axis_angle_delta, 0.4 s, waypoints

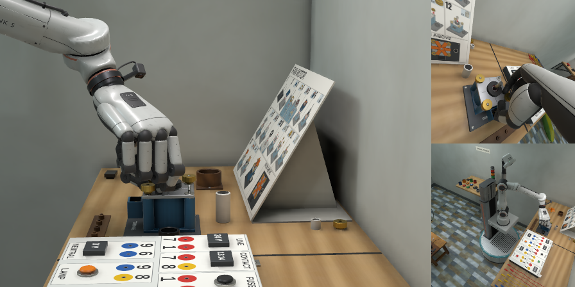R 514 118 77, 1 0 -100, 77 -64 1, 8, tips 25 45 154, 25 89 157, 9 61 105, -14 57 94, -30 56 84. Base. Camera 673 -1046 390, -4 98 -19, 100 4 0

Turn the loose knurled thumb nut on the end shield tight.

position: 0.0 -3.4 0.0; rotation: 0.84 0.38 -0.38 0.3; gripper: 0.7; thumb: -0.1 0.0 0.0; index: 0.0 -0.2 -0.1; middle: 0.0 0.0 0.0; ring: 0.0 0.0 0.0; little: 0.0 0.0 0.0
base: 0.0 0.0 0.0
